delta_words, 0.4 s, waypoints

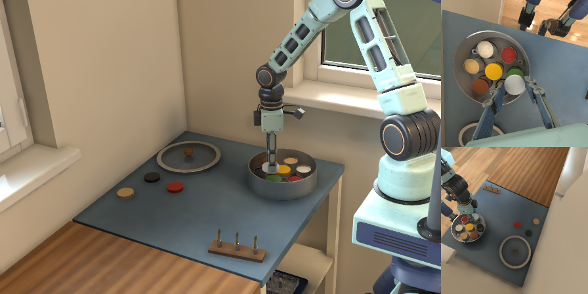R 111 883 1544, 0 100 0, -1 0 -100, 50. Base. Camera 990, -2 47 88, 100 5 0

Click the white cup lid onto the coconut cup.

R right 85 down 1 away 42 ccw 1 close 9
